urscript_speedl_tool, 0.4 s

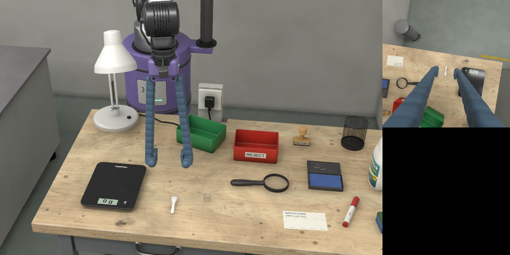R -64 979 1300, 3 99 -11, -99 4 9, 72. Camera 2074, 0 56 83, 100 0 0

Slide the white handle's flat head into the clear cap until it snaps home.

speedl(in_tool([0.007, -0.014, 0.160, -0.06, -0.40, 0.00]), a=5)
rq_move(158)
